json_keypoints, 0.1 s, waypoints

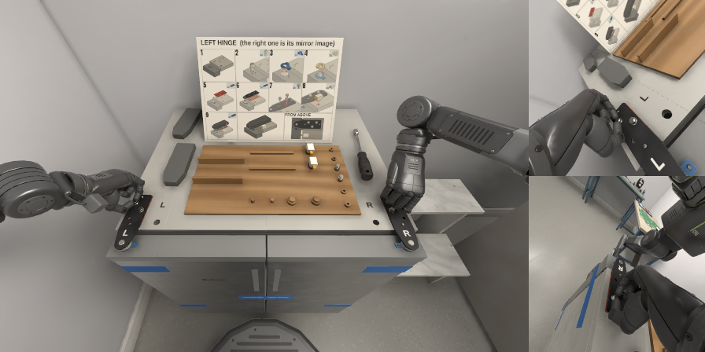R 432 -336 6, -4 1 -100, -97 23 5, 0, tips 18 35 106, 19 55 108, 7 44 72, -10 40 64, -21 39 58. L 435 336 4, 3 -1 -100, -96 29 -3, 0, tips 17 -36 105, 19 -57 107, 6 -43 72, -10 -40 64, -21 -40 58. Base. Head 0 43. Camera 128 0 468, 65 0 -76, 0 -100 0
{"right": {"points": [437.8, -337.0, 125.6, 442.2, -338.3, 5.2, 422.7, -333.6, 6.1], "thumb": [17.8, 34.8, 105.5], "index": [18.7, 55.5, 107.5], "middle": [6.7, 43.5, 72.0], "ring": [-9.8, 40.4, 64.1], "little": [-20.9, 39.2, 58.2]}, "left": {"points": [432.0, 337.4, 123.6, 425.7, 338.7, 3.3, 444.9, 332.9, 3.9], "thumb": [17.4, -36.4, 105.0], "index": [18.5, -57.1, 107.0], "middle": [6.2, -43.5, 71.6], "ring": [-10.1, -40.5, 63.6], "little": [-21.0, -39.7, 57.6]}, "base": [0.0, 0.0, 0.000], "head": [0.001, 0.751]}

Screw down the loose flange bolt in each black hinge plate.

{"right": {"points": [436.7, -336.6, 124.7, 441.2, -336.7, 4.4, 421.2, -336.8, 5.3], "thumb": [17.8, 38.2, 104.6], "index": [19.7, 51.1, 105.5], "middle": [6.7, 43.5, 69.1], "ring": [-9.8, 40.4, 61.2], "little": [-20.4, 39.1, 56.6]}, "left": {"points": [430.3, 338.0, 123.4, 424.9, 337.5, 3.1, 444.9, 336.7, 3.9], "thumb": [18.4, -43.3, 102.1], "index": [20.5, -48.1, 103.0], "middle": [6.2, -43.5, 68.6], "ring": [-10.1, -40.4, 61.5], "little": [-20.5, -40.0, 56.0]}, "base": [-0.3, 0.1, 0.000]}
